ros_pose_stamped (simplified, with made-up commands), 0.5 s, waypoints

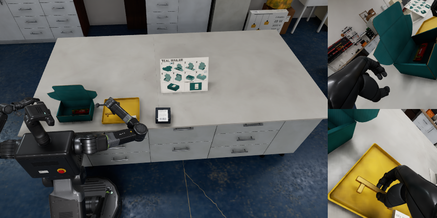R 477 -291 66, -9 0 -100, 100 1 -9, 7, tips 15 36 124, 24 57 125, 6 58 125, -10 42 57, -22 41 51. L 505 274 153, 32 -28 -90, -69 59 -43, 24, tips 15 -27 124, 24 -66 125, 6 -66 125, -10 -40 66, -21 -39 60. Base. Camera -705 -598 1466, 65 -5 -76, -8 -100 0
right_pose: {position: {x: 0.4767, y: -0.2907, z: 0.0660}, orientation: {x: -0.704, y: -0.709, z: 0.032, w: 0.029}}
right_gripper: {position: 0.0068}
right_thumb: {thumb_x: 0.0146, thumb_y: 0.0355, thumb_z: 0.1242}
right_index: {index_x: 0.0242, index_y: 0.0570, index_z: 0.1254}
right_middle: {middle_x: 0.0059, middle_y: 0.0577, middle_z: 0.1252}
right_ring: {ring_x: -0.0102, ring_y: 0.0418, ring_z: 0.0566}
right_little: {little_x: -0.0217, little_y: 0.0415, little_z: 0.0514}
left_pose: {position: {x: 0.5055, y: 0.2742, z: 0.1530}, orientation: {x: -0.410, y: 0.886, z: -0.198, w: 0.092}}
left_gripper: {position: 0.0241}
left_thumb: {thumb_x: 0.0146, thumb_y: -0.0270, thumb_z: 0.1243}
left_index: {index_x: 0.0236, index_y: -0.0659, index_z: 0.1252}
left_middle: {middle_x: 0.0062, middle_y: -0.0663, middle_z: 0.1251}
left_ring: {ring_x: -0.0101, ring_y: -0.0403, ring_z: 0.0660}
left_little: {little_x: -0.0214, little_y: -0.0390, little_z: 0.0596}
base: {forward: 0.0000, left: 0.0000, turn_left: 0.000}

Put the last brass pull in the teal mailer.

right_pose: {position: {x: 0.4760, y: -0.2718, z: 0.0802}, orientation: {x: -0.703, y: -0.710, z: 0.020, w: 0.046}}
right_gripper: {position: 0.0000}
right_thumb: {thumb_x: 0.0170, thumb_y: 0.0557, thumb_z: 0.1166}
right_index: {index_x: 0.0223, index_y: 0.0478, index_z: 0.1225}
right_middle: {middle_x: 0.0053, middle_y: 0.0491, middle_z: 0.1214}
right_ring: {ring_x: -0.0104, ring_y: 0.0420, ring_z: 0.0564}
right_little: {little_x: -0.0210, little_y: 0.0407, little_z: 0.0520}
left_pose: {position: {x: 0.5054, y: 0.2739, z: 0.1529}, orientation: {x: -0.410, y: 0.886, z: -0.198, w: 0.092}}
left_gripper: {position: 0.0242}
left_thumb: {thumb_x: 0.0146, thumb_y: -0.0268, thumb_z: 0.1243}
left_index: {index_x: 0.0241, index_y: -0.0664, index_z: 0.1259}
left_middle: {middle_x: 0.0061, middle_y: -0.0660, middle_z: 0.1253}
left_ring: {ring_x: -0.0101, ring_y: -0.0404, ring_z: 0.0661}
left_little: {little_x: -0.0211, little_y: -0.0390, little_z: 0.0597}
base: {forward: 0.0000, left: 0.0002, turn_left: 0.000}
